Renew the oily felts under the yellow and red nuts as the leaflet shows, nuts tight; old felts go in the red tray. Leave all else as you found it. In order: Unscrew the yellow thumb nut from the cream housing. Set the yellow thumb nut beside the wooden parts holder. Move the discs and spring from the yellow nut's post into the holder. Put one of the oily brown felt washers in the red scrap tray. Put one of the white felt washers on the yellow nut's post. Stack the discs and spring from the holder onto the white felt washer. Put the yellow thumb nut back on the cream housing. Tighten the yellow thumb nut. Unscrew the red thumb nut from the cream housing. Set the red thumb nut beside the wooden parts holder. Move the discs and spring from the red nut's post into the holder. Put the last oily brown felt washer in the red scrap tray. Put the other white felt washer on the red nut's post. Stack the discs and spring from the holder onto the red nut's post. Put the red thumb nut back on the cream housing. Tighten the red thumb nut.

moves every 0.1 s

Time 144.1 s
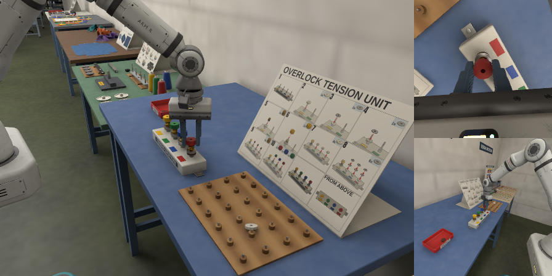C526 R488608454500600499400500499028e413495448

R500500500501460500500
R500500500501451500500
R500500500501449500500
R500500500501449500500
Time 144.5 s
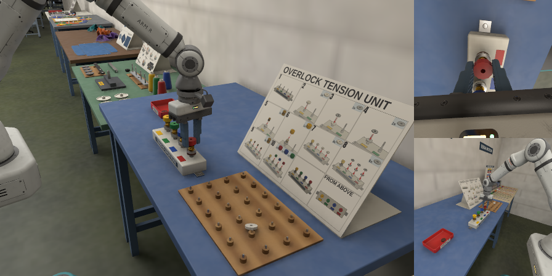C526 R488608454500600499420500440028e413495448

R500500500501449500500
R500500500501449500500
R500500500501449500500
R500500500501449500500
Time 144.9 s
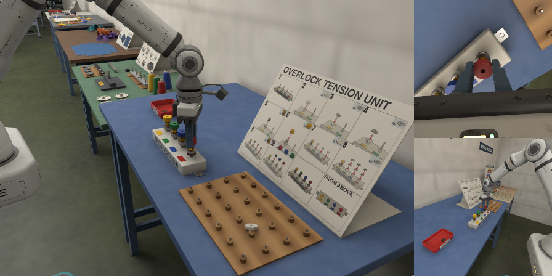C526 R488608454500600499494499400028e412495448

R500500500501449501500
R500500500501449501500
R500500500501449500500
R500500500501449500500
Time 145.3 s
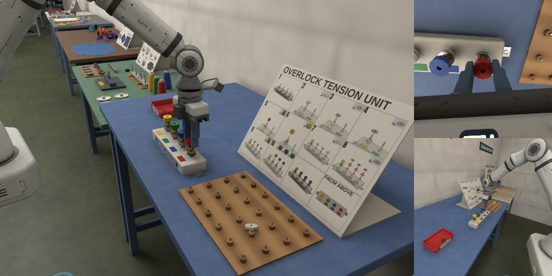C526 R488608454500600499565499424028e412495448

R500500500501449501500
R500500500501449501500
R500500500501449501500
R500500500501449501500
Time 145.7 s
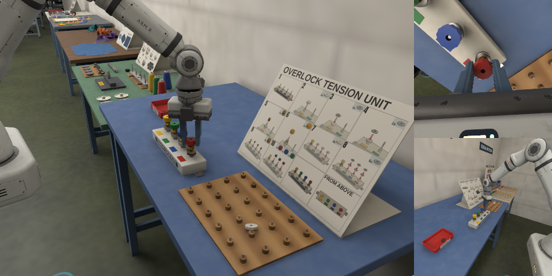C526 R488608454500600499600500490028e412495448

R500500500501449501500
R500500500501449501500
R500500500501449501500
R500500500501449501500
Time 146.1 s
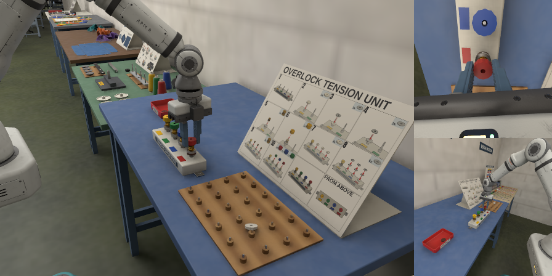C526 R488608454500600500578500562028e412495448

R500500500500449501500
R500500500500449501500
R500500500500452501500
R500500500500470500500
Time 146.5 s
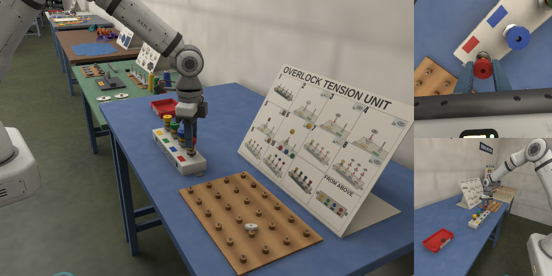C526 R488608454500600500519500598028e412495448

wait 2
R500500500500500500500
hold
R500500500500500500515
R500500500500500500510
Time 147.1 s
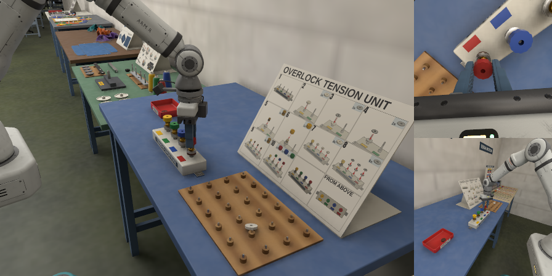C526 R488608454500600500515500599031e412495448

R500500500500504500500
R500499500500522500500
R500499500500542500500
R500500500500551500500
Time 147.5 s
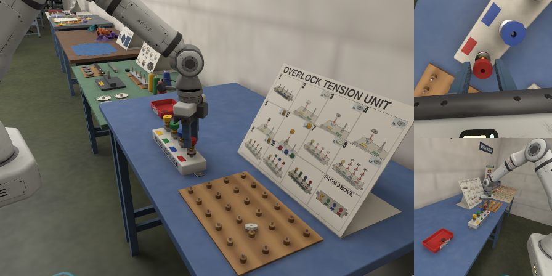C526 R488608454500600500546500589038e412495448

R500500499500553500500
R500500499499553500500
R500500500499553500500
R500500501500553500500
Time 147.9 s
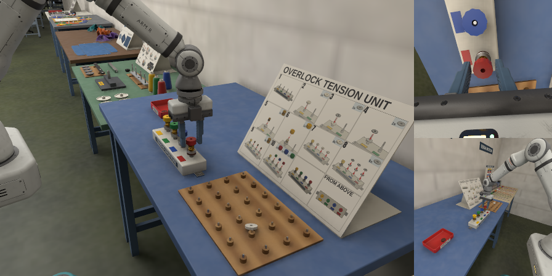C526 R488608454500600500596500529038e412495448

R500500500500554500500
R499500499500554500500
R499500500500553500500
R500499500499553500500
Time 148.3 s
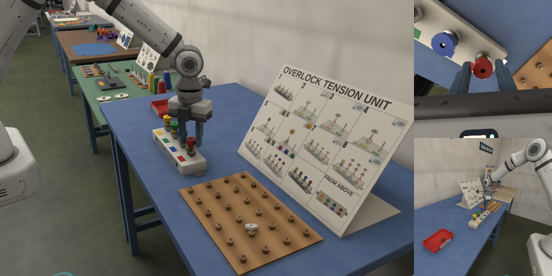C526 R488608454500600500587500451038e412495448

R500499500499553501500
R500500500500553500500
R500500500500553500500
R500500500500553500500
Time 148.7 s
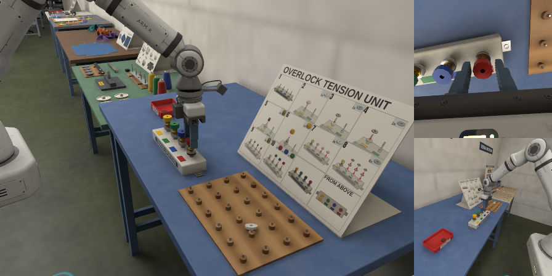C526 R488608454500600500535500406038e412495448

R500500500500553500500
R500500500499553500500
R500500500499553500500
R500500500500553500500
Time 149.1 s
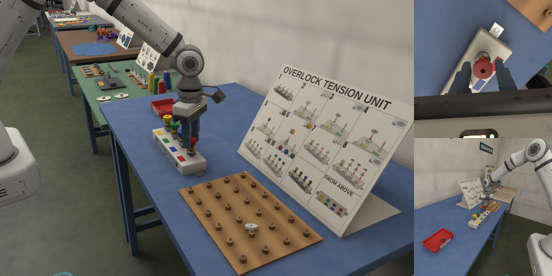C526 R488608454500600500448499414038e413495448

R500500500500554500500
R500499500500554500500
R500500500499551500500
R500500500499542500500
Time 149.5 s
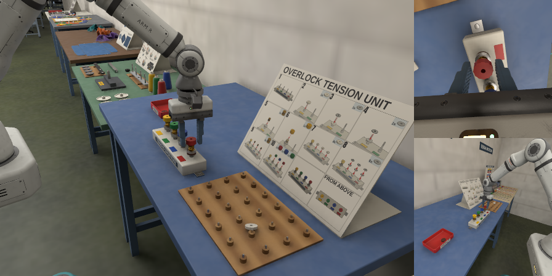C526 R488608454500600500403499477038e413495448

R500500500500530500500
R500499500500516499500
hold
hold
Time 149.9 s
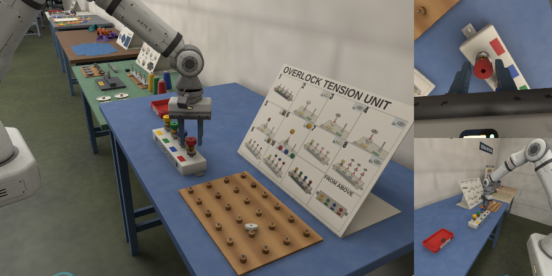C526 R488608454500600500400500506038e412495448

R499500500500500500478
hold
hold
hold
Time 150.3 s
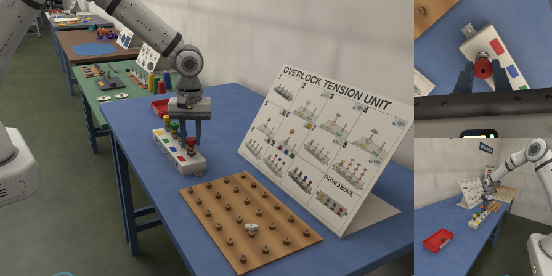C526 R488608454500600500400500506028e412495448

R500500500
hold
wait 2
R500500500500496501500
R500500500500479501500
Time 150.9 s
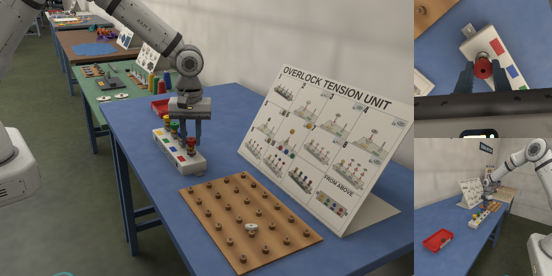C526 R488608454500600500400500503027e412495448

R500500500500460501500
R500500500501451501500
R500500500501449501500
R500500500500449501500
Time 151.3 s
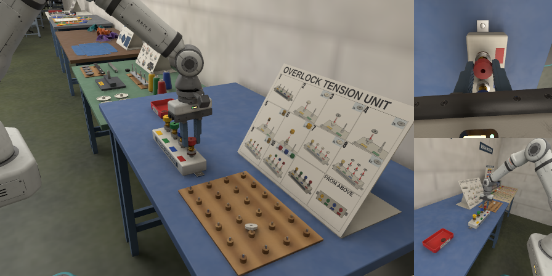C526 R488608454500600500420500440027e412495448

R500500500500449500500
R500500500500449501500
R500500500500449501500
R500500500501449500500
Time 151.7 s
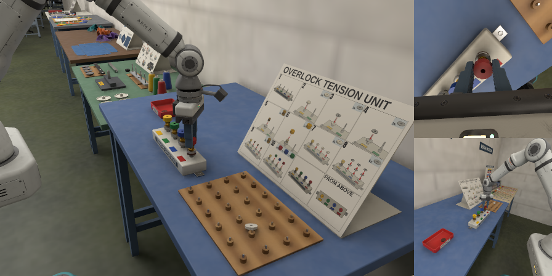C526 R488608454500600500484500401027e412495448

R500500500501449500500
R500500500500449500500
R500500500501449500500
R500500500501449501500
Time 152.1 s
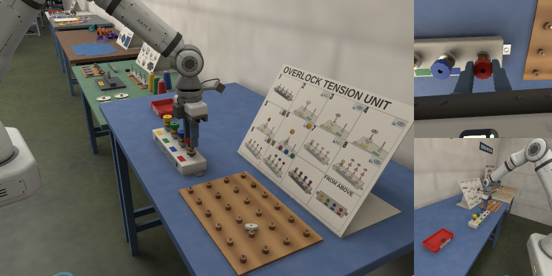C526 R488608454500600500549499413027e412495448

R500500500501449501500
R500500500501449500500
R500500500501449500500
R500500500501449501500
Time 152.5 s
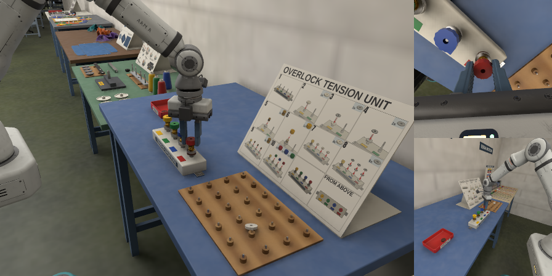C526 R488608454500600500598500480027e412495448

R500500500501449501500
R500500500501449501500
R500500500500449501500
R500500500500449501500
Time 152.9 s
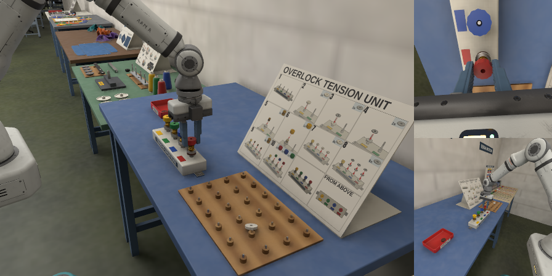C526 R488608454500600500584500554027e412495448

R500500500501449501500
R500500500500449501500
R500499500500452500500
R500498500501470500500
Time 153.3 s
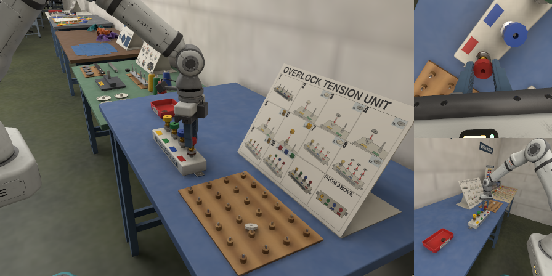C526 R488608454500600499524501597027e412495448

R500497500
R500497499500498500500
hold
hold
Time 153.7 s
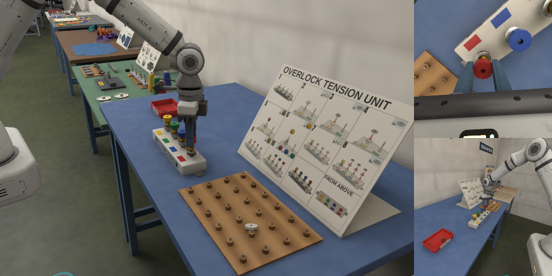C526 R488607454499600500515500599027e412495448

R500500500
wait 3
R499501500
hold
R500500500
hold
hold
R500498500
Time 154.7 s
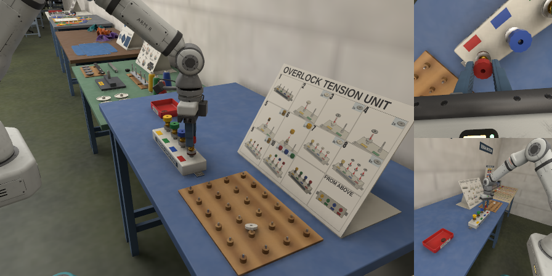C526 R488607454499600500515500599027e412495448

R500496500
R500492500
R500490499500503500500
R504491491500514500500
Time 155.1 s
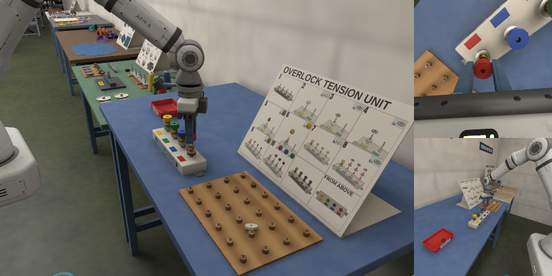C526 R488604454499600500517500599027e411494448

R507494483500527500500
R509500479500540500500
R510504478499549500500
R510507478499553500500
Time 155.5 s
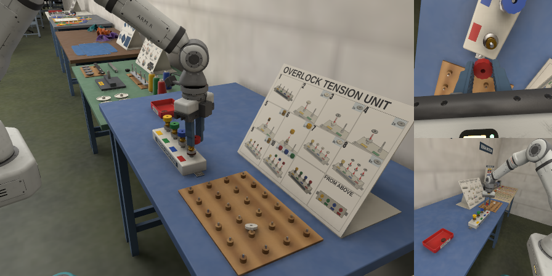C526 R491604446499600500567500575027e413495444

R510508477499554500500
R509509478499554500500
R509510479499554500500
R509511480499554499500
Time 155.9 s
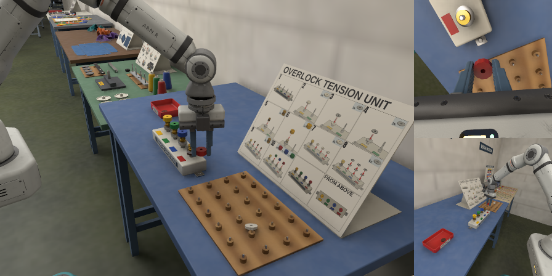C526 R496608436499600500600501503027e417499440

R509512480499554499500
R508514481500554500500
R507516483500553500500
R505516487499545500500
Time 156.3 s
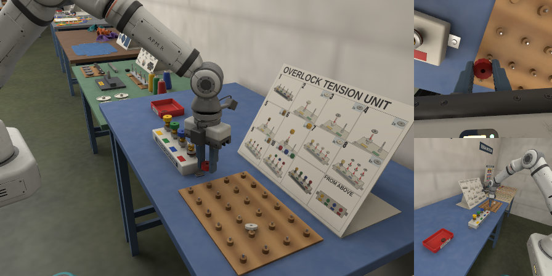C526 R499613429500600500577500437027e422504435

R503515492499534500500
R502511496500519500500
R500507499500507500500
hold
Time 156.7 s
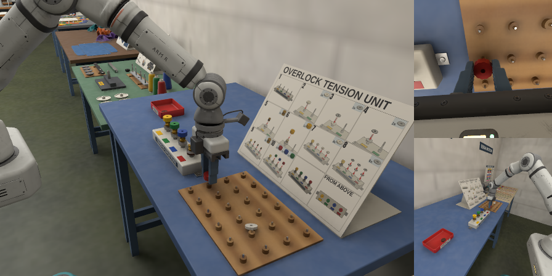C526 R500619426500600500544500410027e424507434

hold
hold
hold
R500501499
R500503499
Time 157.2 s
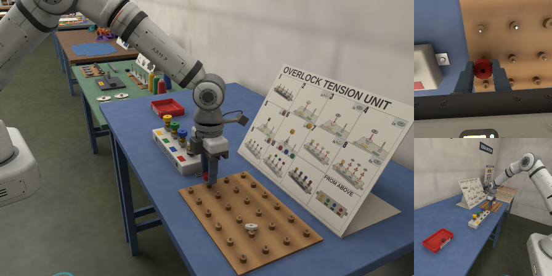C526 R500619426500600500544500410027e424507434

R500505499
R500506500
R500505500
R500503500
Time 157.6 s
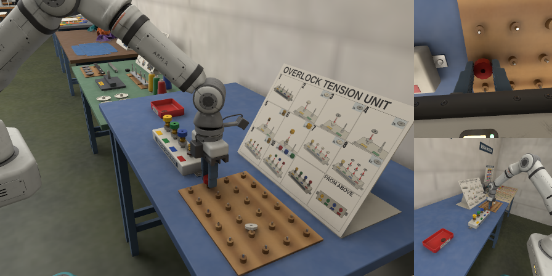C526 R500622426500600500544500410027e425508434

hold
hold
hold
R500500500500500500515
R500500500500500500511
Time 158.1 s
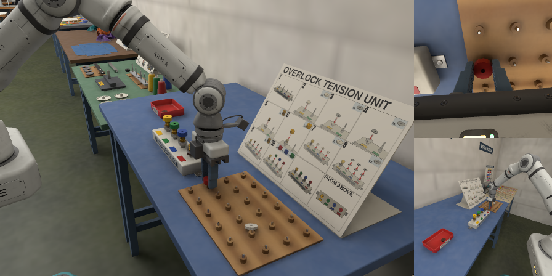C526 R500622426500600500544500410033e425509434

hold
hold
R500497500
R500492500
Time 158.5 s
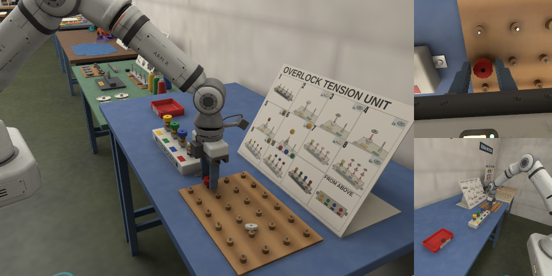C526 R500621426500600500544500410038e425508434

R500486500
R500480500
R497477505
R493477515
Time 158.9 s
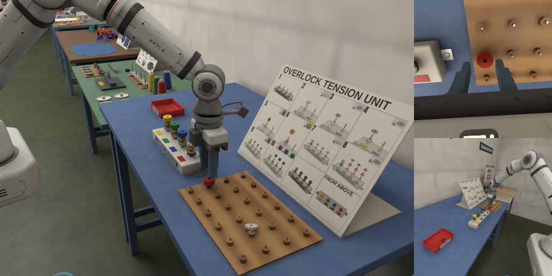C526 R499613427500600500544500410038e422505435

R489479527
R484480536
R482483541
R481486542
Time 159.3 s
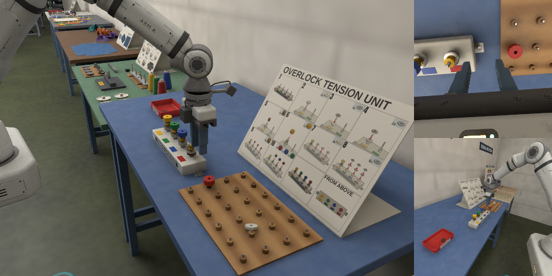C526 R493605443500600499544499410038e415497442

R484492538
R487499529
R492510518
R497520508
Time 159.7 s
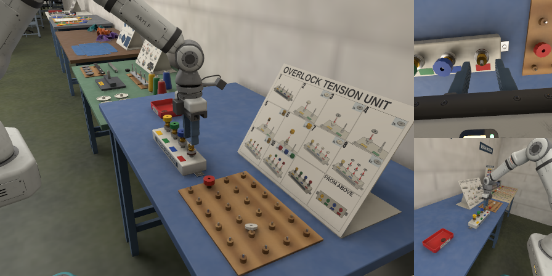C526 R488605454500600499544499410038e411494448

R499524502
R500521500
R500515499
R500508499
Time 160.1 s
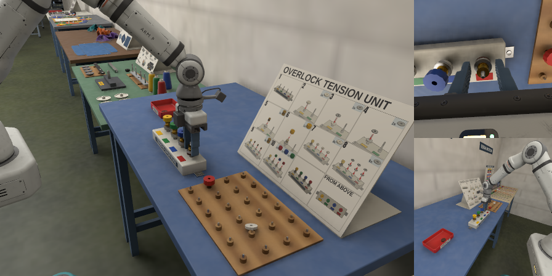C526 R488614454500600500544500410038e415498448

hold
hold
R500500500500500500486
R500500500
hold
